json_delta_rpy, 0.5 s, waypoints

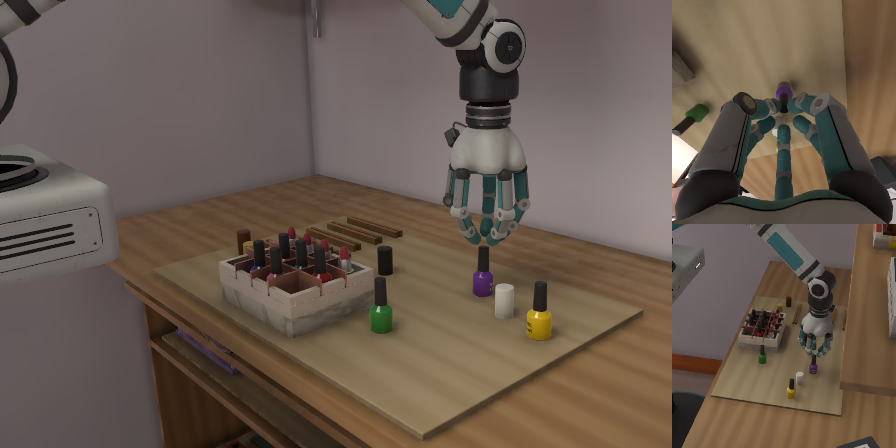R 670 -122 965, -1 0 -100, 31 -95 -1, 24, tips 0 -20 147, 19 -6 146, 12 16 146, -12 16 146, -19 -6 146. Base. Camera -30 -738 1270, 56 78 -30, 80 -59 -5

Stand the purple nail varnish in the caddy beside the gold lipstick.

{"arm": {"position": {"x": 0.3, "y": 0.9, "z": -18.7}, "rotation": {"roll": 0.1, "pitch": -0.7, "yaw": 0.2}, "grip": 0.11, "thumb": {"thumb_x": 0.0, "thumb_y": 5.0, "thumb_z": 0.0}, "index": {"index_x": -4.0, "index_y": 1.0, "index_z": 0.0}, "middle": {"middle_x": -3.0, "middle_y": -4.0, "middle_z": 0.0}, "ring": {"ring_x": 3.0, "ring_y": -3.0, "ring_z": 0.0}, "little": {"little_x": 4.0, "little_y": 1.0, "little_z": 0.0}}, "base": {"forward": -0.2, "left": -0.2, "turn_left": 0.0}}
